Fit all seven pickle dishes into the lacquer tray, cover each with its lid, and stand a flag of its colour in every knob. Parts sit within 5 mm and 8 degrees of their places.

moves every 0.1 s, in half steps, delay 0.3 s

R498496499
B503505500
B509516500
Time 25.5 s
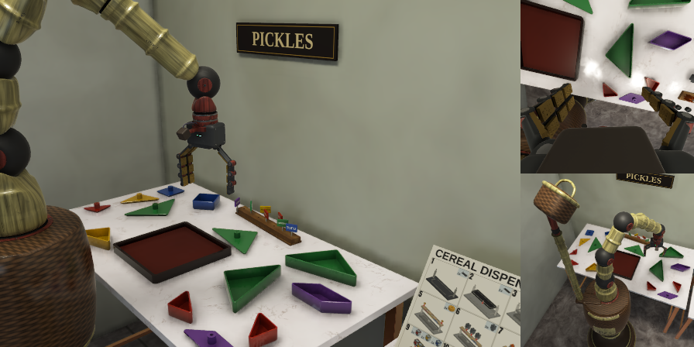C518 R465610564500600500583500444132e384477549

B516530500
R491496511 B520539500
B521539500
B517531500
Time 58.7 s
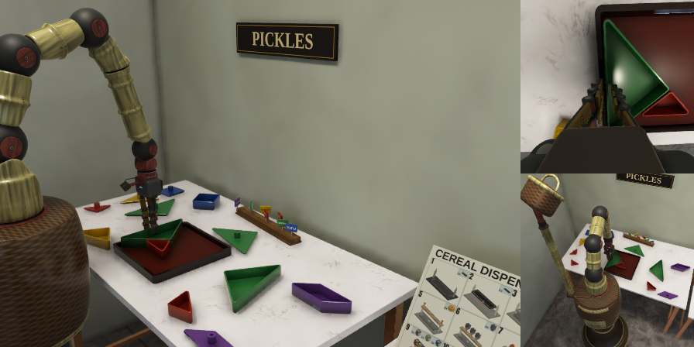C518 R406673648501600498565497424016e380509618

R527466476500514500500
R551482459501520502500
R569494442501526502500
R583500430500528500500
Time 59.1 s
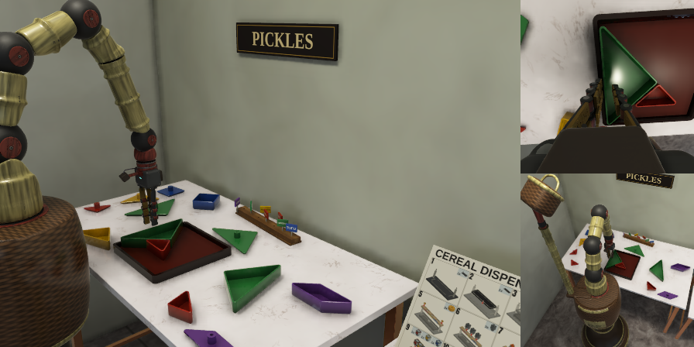C518 R408665647502600499562498421020e377502613

R585498425500530500500
R587498423500530500500
R587498425498530499500
R587498425498528499500
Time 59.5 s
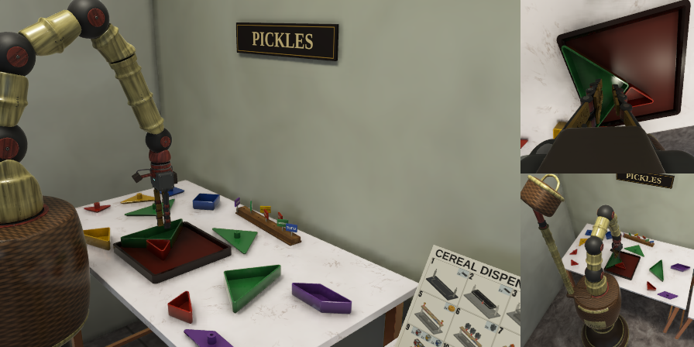C518 R425664633500600499544499410020e387502603

R588496427499528498500
R585498425499530498500
R586498427499530498500
R586498427498530499500
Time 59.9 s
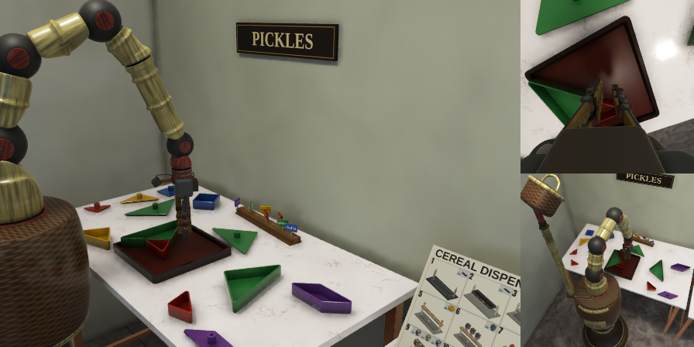C518 R443664617499600499524499403020e397504593

R586496427498530499500
R584498428499530498500
R584498428499528498500
R586496427499528498500
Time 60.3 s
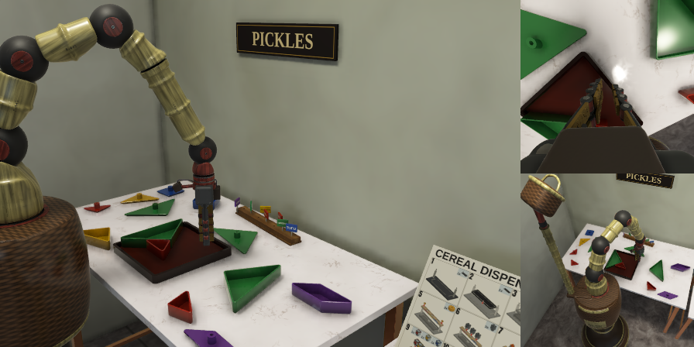C518 R459664603499600499505499400020e404507586

R586496427499528498500
R586496427499530498500
R584498428499530498500
R584498428499530498500
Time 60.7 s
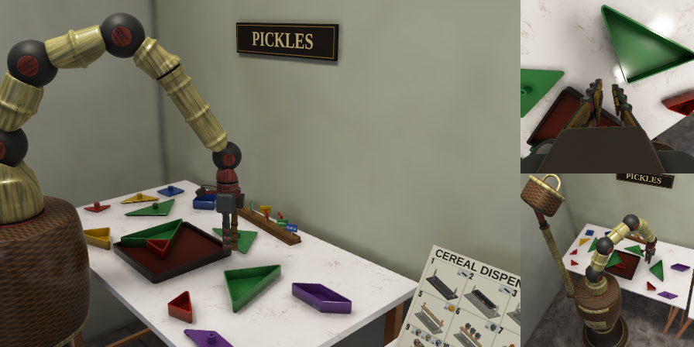C518 R480664586499600500481500402020e416514575

R584498428499528498500
R584496428499528498500
R584496428499528498500
R582496428498530499500
